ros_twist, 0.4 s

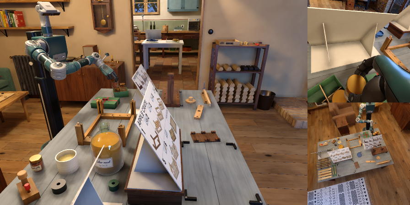R 568 106 167, 16 37 -91, 92 -40 0, 42, tips 15 17 124, 24 74 125, 6 75 125, -10 43 56, -22 41 51. Base. Camera 1496 -1245 656, -36 84 -40, 92 39 -1

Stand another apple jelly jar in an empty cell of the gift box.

twist: {linear: {x: 0.005, y: 0.216, z: -0.012}, angular: {x: 0.01, y: -0.01, z: 0.49}}
gripper: {position: 0.027}
thumb: {thumb_x: 0.000, thumb_y: 0.000, thumb_z: 0.000}
index: {index_x: 0.000, index_y: 0.000, index_z: 0.000}
middle: {middle_x: 0.000, middle_y: 0.000, middle_z: 0.000}
ring: {ring_x: 0.000, ring_y: 0.000, ring_z: 0.000}
little: {little_x: 0.000, little_y: 0.000, little_z: 0.000}
cmd_vel: {linear: {x: 0.000, y: 0.000}, angular: {z: 0.000}}
